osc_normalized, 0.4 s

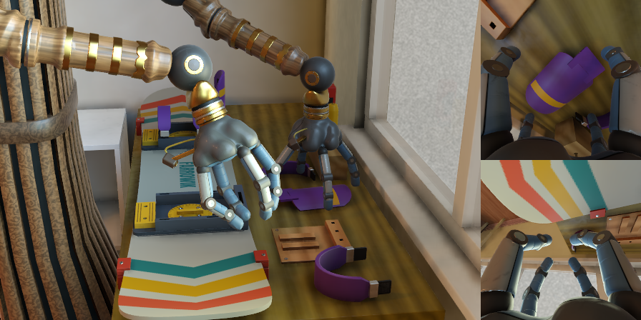R 363 -458 187, 37 -29 -88, 85 49 20, 56, tips 0 -38 179, 38 0 179, 0 38 179, -38 0 179. L 563 -47 44, 0 0 -100, -99 -12 0, 195, tips 0 109 179, 109 0 179, 0 -109 179, -109 0 178. Base. Camera 233 -1559 743, 9 92 -38, 99 -10 -1

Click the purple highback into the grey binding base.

[0.000, 0.000, 0.000, 0.000, 0.000, 0.000, 0.42, 0.000, 0.000, 0.000, 0.000, 0.000, 0.000, 0.000, 0.000, 0.000, 0.000, 0.000, 0.000, -0.002, 0.001, -0.082, 0.000, 0.000, 0.000, -1.00, 0.000, 0.000, 0.000, 0.000, 0.000, 0.000, 0.000, 0.000, 0.000, 0.000, 0.000, 0.000, 0.000, 0.000, 0.000]
